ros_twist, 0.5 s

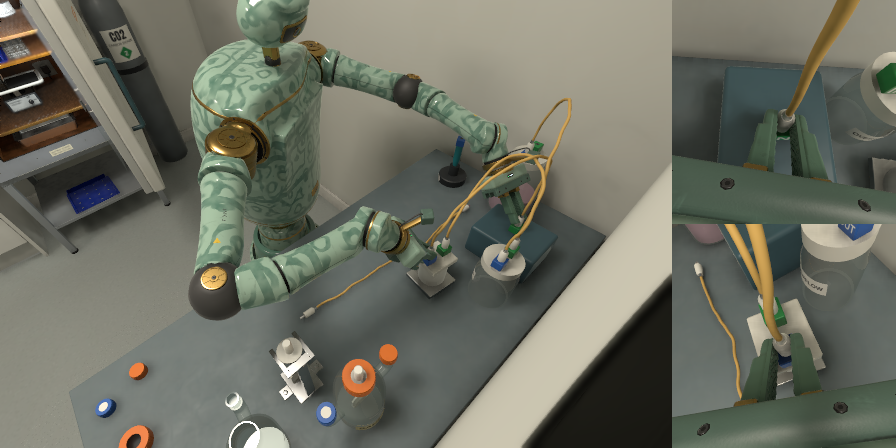R 523 -225 140, 56 44 -70, 63 -78 1, 14. L 722 -60 137, 51 -51 -69, -69 -72 1, 14. Base. Camera 501 -733 772, -25 63 -74, 95 30 -6

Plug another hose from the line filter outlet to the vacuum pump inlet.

right_twist: {linear: {x: 0.000, y: -0.001, z: 0.014}, angular: {x: 0.02, y: -0.03, z: 0.00}}
right_gripper: {position: 0.037}
left_twist: {linear: {x: 0.000, y: 0.002, z: 0.012}, angular: {x: -0.02, y: -0.03, z: 0.00}}
left_gripper: {position: 0.034}
cmd_vel: {linear: {x: 0.000, y: 0.000}, angular: {z: 0.000}}
